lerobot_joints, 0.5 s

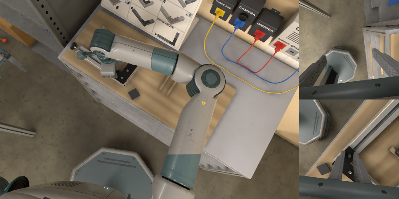R joints 88 16 -83 100 -91 97 166, 564 2 916, 0 0 -100, 99 14 0, 23. L joints 90 64 -62 131 -71 111 -45, 421 332 1040, 0 0 -100, 91 -42 0, 128. Torso joints 638. Base. Camera 240 -182 1867, 24 2 -97, 15 -99 1
{"right_j1.pos": 87.7, "right_j2.pos": 16.1, "right_j3.pos": -83.2, "right_j4.pos": 100.2, "right_j5.pos": -91.4, "right_j6.pos": 96.6, "right_j7.pos": 165.8, "right_grip.pos": 18, "left_j1.pos": 90.3, "left_j2.pos": 63.9, "left_j3.pos": -61.8, "left_j4.pos": 130.6, "left_j5.pos": -70.5, "left_j6.pos": 111.2, "left_j7.pos": -44.8, "left_grip.pos": 100, "t1.pos": 638.0, "forward.pos": 0.0, "left.pos": 0.0, "turn_left.pos": 0.0}

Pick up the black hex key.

{"right_j1.pos": 90.3, "right_j2.pos": 16.3, "right_j3.pos": -81.1, "right_j4.pos": 98.7, "right_j5.pos": -87.4, "right_j6.pos": 99.5, "right_j7.pos": 153.1, "right_grip.pos": 18, "left_j1.pos": 90.3, "left_j2.pos": 63.9, "left_j3.pos": -61.8, "left_j4.pos": 130.6, "left_j5.pos": -70.5, "left_j6.pos": 111.2, "left_j7.pos": -44.8, "left_grip.pos": 100, "t1.pos": 638.0, "forward.pos": -0.2, "left.pos": 0.2, "turn_left.pos": 0.0}
